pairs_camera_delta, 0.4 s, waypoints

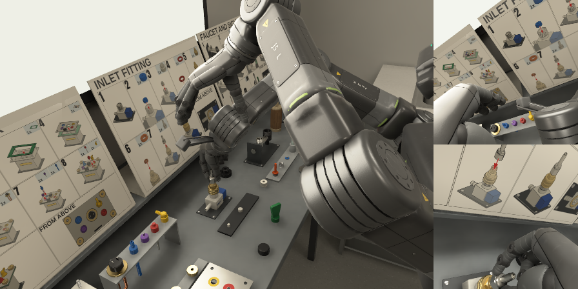R -11 84 917, 6 86 51, -35 -46 82, 0, tips 5 39 124, 26 57 124, 7 45 70, -10 42 62, -22 41 56. L -3 -55 664, 7 86 51, 97 6 -23, 96, tips 15 12 123, 21 -106 124, 4 -106 125, -13 -107 122, -28 -104 102. Base. Camera 638, -6 -86 -51

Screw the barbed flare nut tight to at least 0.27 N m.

R: position x=+0 y=+1 z=+0 grip=+1 thumb thumb_x=+14 thumb_y=+10 thumb_z=-3 index index_x=-5 index_y=-9 index_z=-4 middle middle_x=+0 middle_y=+0 middle_z=+0 ring ring_x=+0 ring_y=+0 ring_z=+0 little little_x=+1 little_y=+0 little_z=-1 | L: position x=+0 y=+0 z=+0 | base forward=+0 left=+0 turn_left=+0.0
